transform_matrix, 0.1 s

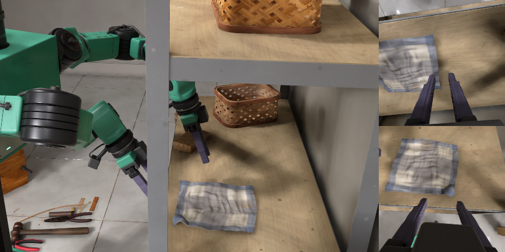R 385 107 650, 54 15 -83, 27 -96 0, 60. L 436 296 667, 33 9 -94, -26 96 0, 26. Camera 768 -787 1312, -30 85 -44, 94 34 3
right matrix: 0.796 0.271 0.541 0.385 0.225 -0.963 0.151 0.107 0.562 0.001 -0.827 0.650; gripper: 0.060
left matrix: -0.906 -0.265 0.330 0.436 -0.248 0.964 0.091 0.296 -0.343 0.001 -0.939 0.667; gripper: 0.026

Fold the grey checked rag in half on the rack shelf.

right matrix: 0.802 0.271 0.533 0.387 0.220 -0.963 0.159 0.109 0.556 -0.010 -0.831 0.650; gripper: 0.026
left matrix: -0.908 -0.269 0.321 0.442 -0.249 0.963 0.101 0.292 -0.336 0.012 -0.942 0.665
